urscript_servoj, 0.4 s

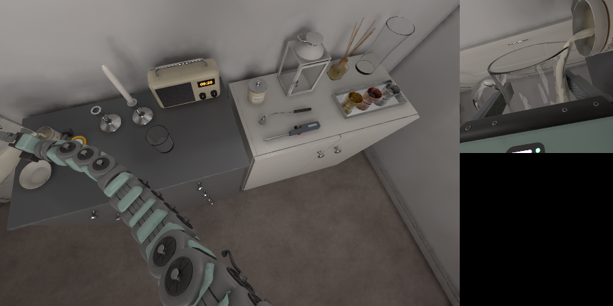R joints -37 18 0 8 -74 9 -15, 718 634 124, 44 89 4, 0 4 -100, 103. Torso joints 318. Base. Camera 274 -15 680, 35 -9 -93, -26 -97 0
servoj([-0.6480, 0.3074, 0.0031, 0.1379, -1.2969, 0.1620, -0.2638])
rq_move(16)
set_torso([0.318])
set_base([0.000, 0.000, 0.0000])

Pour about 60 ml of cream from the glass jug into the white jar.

servoj([-0.6427, 0.3100, -0.0008, 0.1349, -1.2839, 0.1620, -0.2637])
rq_move(58)
set_base([0.000, 0.000, -0.0001])
